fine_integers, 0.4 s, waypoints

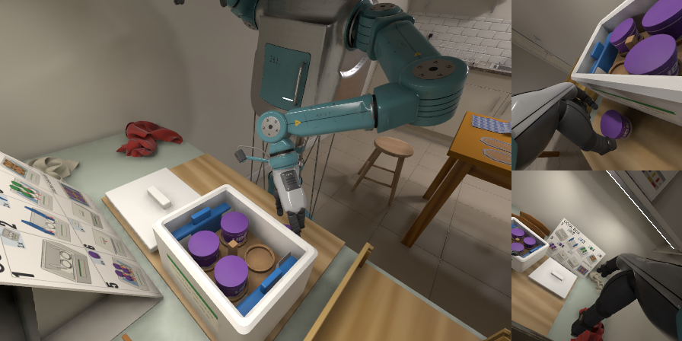R 405 -38 495, 0 0 -100, 100 0 0, 96, tips 15 -12 123, 21 106 124, 4 106 125. L 445 355 92, -13 6 -99, -37 -93 -1, 45, tips 16 -6 124, 16 -87 125, 6 -43 74. Camera 764 555 501, -57 -58 -59, -75 66 8
40507,-3794,49474,-22227,-22201,1,9600,1503,-1203,12307,2122,10565,12425,404,10633,12533,44516,35545,9234,-30473,5837,2126,4476,1562,-554,12438,1554,-8740,12540,576,-4319,7423

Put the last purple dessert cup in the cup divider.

40492,-3792,49481,-22212,-22214,0,9600,1500,-1198,12309,2123,10560,12426,403,10630,12534,44513,35547,8034,-30477,5855,2094,4471,1559,-565,12439,1556,-8761,12539,577,-4321,7435
